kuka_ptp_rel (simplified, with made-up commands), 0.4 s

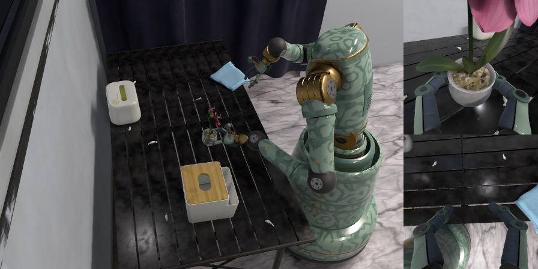R joints 60 28 -51 135 41 -95 121, 399 5 627, 41 41 -82, 71 -71 0, 43, tips 0 -27 97, 0 27 97. L joints -14 26 5 130 -29 -29 145, 407 275 559, 96 18 -21, 19 -98 0, 41, tips 0 27 96, 0 -25 97. Torso joints 54. Camera -88 1089 1516, 38 -59 -71, -84 -54 -1

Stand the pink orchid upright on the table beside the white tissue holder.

R: PTP_REL {A1 0.00, A2 0.00, A3 0.01, A4 -0.10, A5 0.03, A6 0.06, A7 -0.06}
R: GRIP(43.3)
L: PTP_REL {A1 -8.21, A2 -11.51, A3 2.35, A4 -1.31, A5 -8.22, A6 12.38, A7 -0.05}
L: GRIP(25.8)
